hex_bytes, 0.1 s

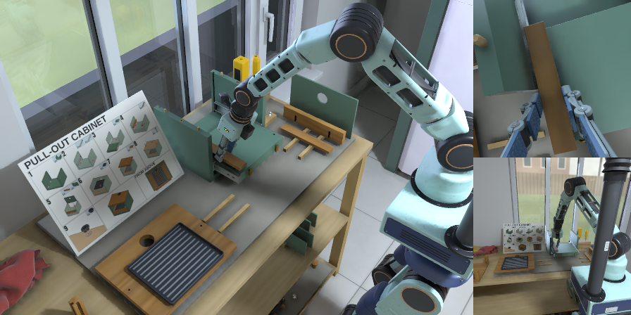R -40 989 1090, -26 94 21, 64 0 77, 33. Base. Camera 1119, 0 68 73, 100 0 0

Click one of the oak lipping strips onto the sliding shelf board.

7FE7E480F7FB8097EFD3F800800800
